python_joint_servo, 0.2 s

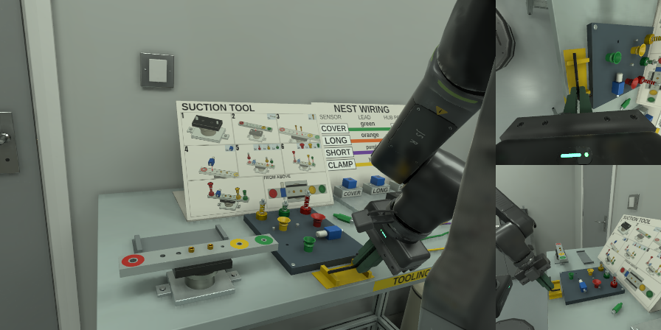R joints 32 19 109 32 30 31, 414 -217 34, 50 1 -87, 87 2 50, 4. Torso joints 374. Base. Camera 18 194 364, 88 -38 -29, -37 -92 7
arm.servo_j([0.561, 0.325, 1.909, 0.563, 0.531, 0.550])
arm.gripper.move(0.004)
torso.move(0.374)
base.move(0.000, 0.000, 0.000)

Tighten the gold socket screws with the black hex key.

arm.servo_j([0.470, 0.292, 1.845, 0.344, 0.747, 0.643])
arm.gripper.move(0.000)
